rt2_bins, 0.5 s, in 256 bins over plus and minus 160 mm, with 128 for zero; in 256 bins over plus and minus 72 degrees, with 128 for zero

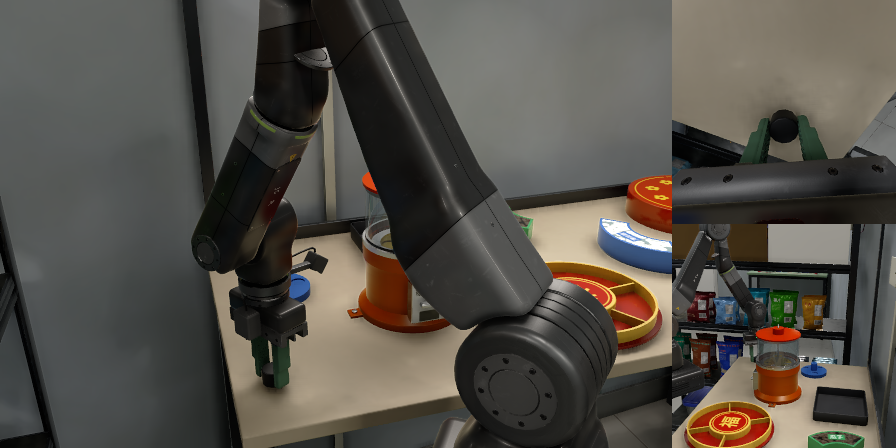R 419 -148 821, 0 0 -100, -92 40 0, 31. Camera 35 536 1364, 35 -86 -38, -93 -37 -3

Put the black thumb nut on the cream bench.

0 127 128 121 128 128 128 254
